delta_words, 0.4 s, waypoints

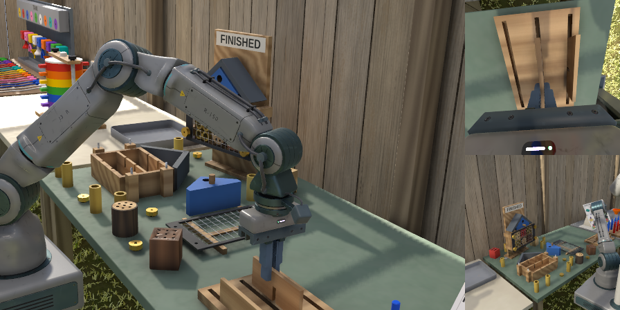R 82 514 949, 0 100 -1, -85 0 -52, 7. Base. Camera 597, 1 30 95, 100 -3 0

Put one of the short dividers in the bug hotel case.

R left 30 up 37 away 52 ccw 7 close 7
